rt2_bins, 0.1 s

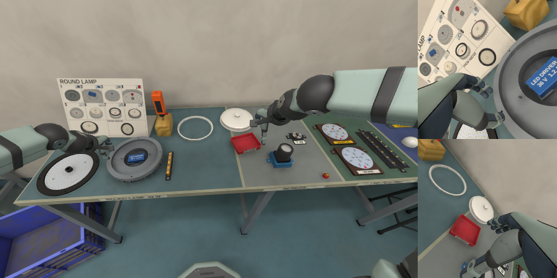R 516 -203 1071, 0 0 -100, 100 0 0, 81, tips 13 -10 103, 18 89 104, 3 90 105, -11 90 102. L 576 385 929, 1 4 -100, -99 -17 -2, 38, tips 13 -15 104, 20 -65 105, 6 -65 105, -8 -34 56. Base. Camera 134 -4 1455, 68 -5 -73, -7 -100 0

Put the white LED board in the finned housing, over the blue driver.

0 128 128 128 128 128 128 0 128 128 128 128 128 128 128 128 128 128 128 128 126 146 128 126 128 130 129 128 128 128 128 128 128 128 128 128 128 128 128 128 128 128
